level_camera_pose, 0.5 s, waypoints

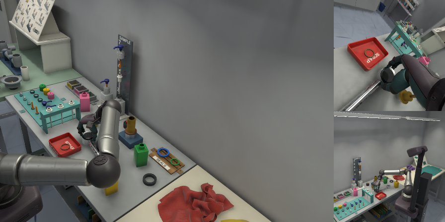R -260 817 951, -4 100 5, -88 -6 46, 49, tips 14 13 125, 23 78 125, 5 76 125, -10 43 55, -22 42 51. Base. Camera 857, 7 55 83, 99 -13 0
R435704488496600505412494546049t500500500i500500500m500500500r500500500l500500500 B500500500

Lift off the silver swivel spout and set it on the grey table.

R435704488496600505412494547073t501489499i500511500m501512500r500498505l500498505
